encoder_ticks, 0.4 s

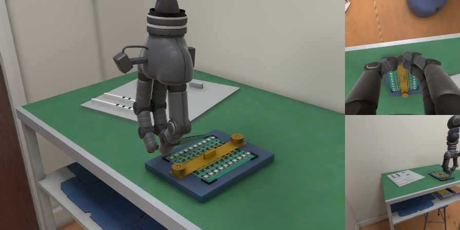R joints 104 45 -119 113 -72 8 65, 662 -278 867, -11 0 -99, -1 100 0, 0, tips 0 -11 177, 15 10 178, -15 11 178. Torso joints 685. Camera 389 -819 1189, 43 80 -41, 87 -50 -5
3236,2563,694,3331,1232,2136,2783,0,0,-11,177,15,10,178,-15,11,178,685

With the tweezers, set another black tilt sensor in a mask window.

3252,2431,613,3152,1191,2359,2620,0,0,-7,175,15,7,177,-15,7,177,686
